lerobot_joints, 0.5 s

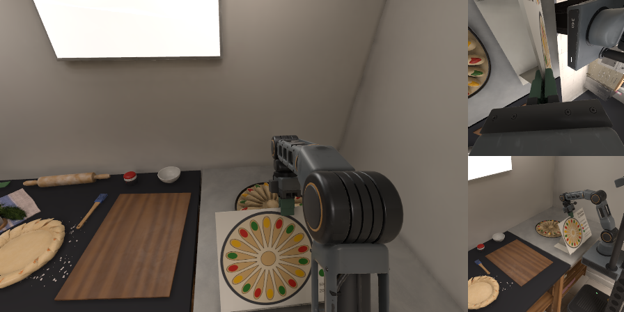R joints 4 24 89 -2 98 86, 449 -36 268, -50 1 -86, -86 0 50, 3. Torso joints 590. Base. Camera 29 158 739, 84 -8 -54, -9 -100 0
{"j1.pos": 4.4, "j2.pos": 24.0, "j3.pos": 88.6, "j4.pos": -1.9, "j5.pos": 97.7, "j6.pos": 85.9, "grip.pos": 3, "t1.pos": 590.4, "forward.pos": 0.0, "left.pos": 0.0, "turn_left.pos": 0.0}

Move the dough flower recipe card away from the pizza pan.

{"j1.pos": 4.6, "j2.pos": 24.9, "j3.pos": 89.5, "j4.pos": -1.6, "j5.pos": 96.0, "j6.pos": 86.2, "grip.pos": 46, "t1.pos": 590.5, "forward.pos": 0.1, "left.pos": 0.0, "turn_left.pos": 0.0}
